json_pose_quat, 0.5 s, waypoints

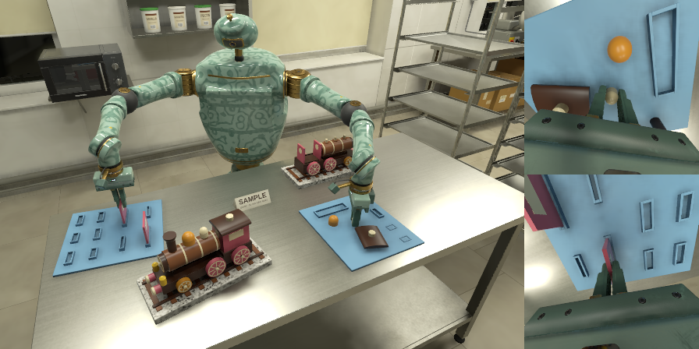R 650 -322 71, 0 0 -100, 36 -93 0, 5. L 615 440 23, 0 0 -100, -100 0 0, 21. Base. Camera 1493 234 719, -85 -9 -52, -10 100 -1
{"right": {"position": [0.650, -0.322, 0.071], "rotation": [0.000, 0.983, 0.184, -0.002], "gripper": 0.005}, "left": {"position": [0.615, 0.440, 0.023], "rotation": [0.001, 0.707, -0.707, -0.002], "gripper": 0.021}, "base": [0.000, 0.000, 0.000]}

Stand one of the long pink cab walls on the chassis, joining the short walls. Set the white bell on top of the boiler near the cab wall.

{"right": {"position": [0.640, -0.304, 0.121], "rotation": [0.000, 0.973, 0.229, -0.001], "gripper": 0.000}, "left": {"position": [0.600, 0.416, 0.084], "rotation": [-0.001, 0.703, -0.711, -0.001], "gripper": 0.017}}
